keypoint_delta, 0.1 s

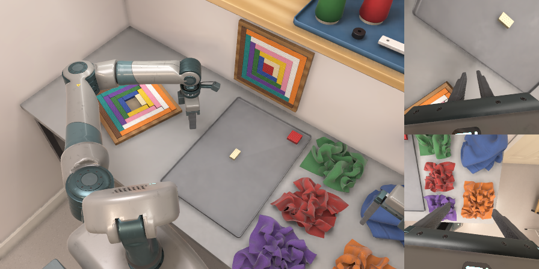R 451 891 330, 0 100 0, 72 0 -70, 128. L -45 1106 857, 0 100 0, 11 0 -99, 31. Camera 1172, -1 81 59, 100 1 0

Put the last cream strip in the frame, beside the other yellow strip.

R500500500500499500500500500 L565500455516500504483500495
